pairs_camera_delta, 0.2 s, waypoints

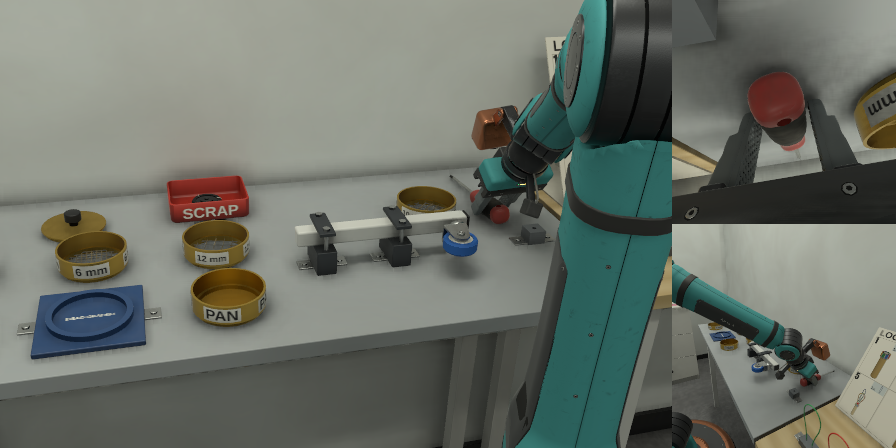R 264 -32 1291, -21 48 85, -94 13 -30, 40. Camera 576, 2 -89 -46

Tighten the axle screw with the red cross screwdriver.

position x=+0 y=-13 z=-7 rotation rx=-0.1 ry=+0.0 rz=-0.1
